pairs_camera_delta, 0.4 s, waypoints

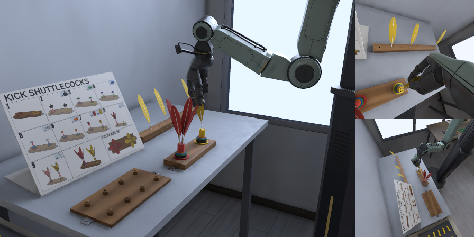R 75 -62 1273, 13 99 1, -21 2 98, 0, tips 20 46 149, 33 60 150, 2 61 150, -13 52 67. Base. Camera 1344, 1 -95 -31

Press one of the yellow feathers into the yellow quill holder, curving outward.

position x=+0 y=-6 z=-1 rotation rx=-0.2 ry=-0.3 rz=+1.0 grip=+1 thumb thumb_x=+4 thumb_y=+32 thumb_z=-13 index index_x=-6 index_y=-14 index_z=-6 middle middle_x=+5 middle_y=-14 middle_z=-8 ring ring_x=+0 ring_y=+0 ring_z=+0 | base forward=+0 left=+0 turn_left=+0.0
